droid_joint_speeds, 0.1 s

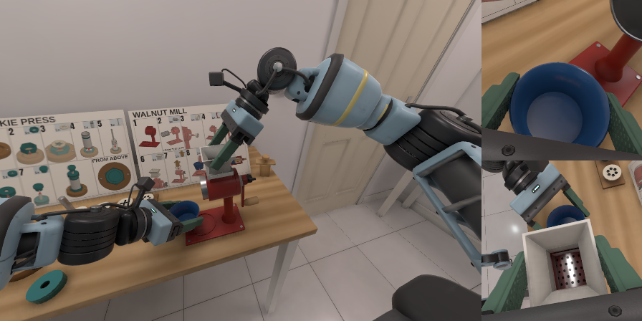R joints 129 40 -77 95 -61 73 -28, 519 -79 241, 3 64 -77, 100 -5 0, 65. L joints 139 33 -126 117 29 -19 -103, 531 12 63, 46 -68 -57, -83 -55 -1, 84. Torso joints 391. Base. Camera 203 -30 434, 78 -28 -55, -34 -94 0

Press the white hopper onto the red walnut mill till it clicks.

[-0.01, 0.03, 0.00, 0.03, 0.00, -0.01, 0.00, 0.50, 0.00, 0.01, 0.00, 0.01, 0.00, 0.00, 0.00, 0.27, 0.000, 0.000, 0.000, 0.00]
